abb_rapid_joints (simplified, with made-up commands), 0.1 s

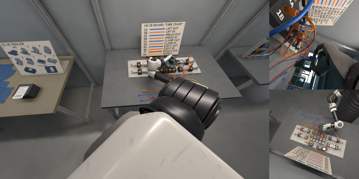R joints -14 47 87 -25 -104 36, 181 -665 157, -81 -49 -32, 49 -87 8, 1, tips 17 35 106, 22 57 107, 7 45 63, -10 43 56, -22 42 50. Torso joints 429. Base. Head -45 60. Camera 38 -53 695, 35 -35 -87, -71 -71 0
MoveAbsJ [-14.2,47.2,87.0,-24.9,-104.2,36.1], v10, fine, tool0;
g_MoveTo 1.4;
Set_thumb [17.5,34.7,105.7];
Set_index [21.6,57.1,107.3];
Set_middle [6.7,45.0,62.7];
Set_ring [-10.2,43.3,55.7];
Set_little [-22.4,42.2,50.4];
Set_torso [429.0];
Set_base [0.0,0.0,0.0];
Set_head [-44.9,60.0];

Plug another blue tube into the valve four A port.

MoveAbsJ [-2.0,48.1,72.7,-22.6,-97.2,35.4], v600, fine, tool0;
g_MoveTo 0.0;
Set_thumb [20.0,48.7,98.1];
Set_index [21.6,43.6,99.2];
Set_middle [6.7,45.2,63.1];
Set_ring [-10.3,43.4,55.6];
Set_little [-22.1,42.2,50.3];
Set_base [-0.1,-0.1,0.0];
